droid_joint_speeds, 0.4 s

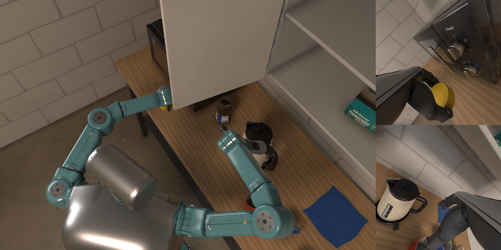R joints 16 129 14 129 98 -91 105, 354 -405 1196, 1 0 -100, 42 -91 1, 96, tips 15 -12 123, 21 106 124, 4 106 125. L joints 103 -2 -98 55 -118 85 -91, 641 23 1032, 1 0 -100, -87 -50 -1, 59, tips 15 -9 124, 21 -83 125, 4 -83 125. Torso joints 312. Camera -227 -322 2346, 50 14 -86, 22 -98 -3

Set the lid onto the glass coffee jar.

[-0.15, 0.07, 0.00, -0.07, 0.00, 0.09, 0.00, 0.00, 0.000, 0.000, 0.000, 0.000, 0.000, 0.000, 0.000, 0.000, 0.000, -0.05, -0.09, -0.10, -0.21, 0.10, -0.11, -0.09, 0.54, 0.000, 0.000, 0.000, 0.000, 0.000, 0.000, 0.000, 0.000, 0.000, 0.090]
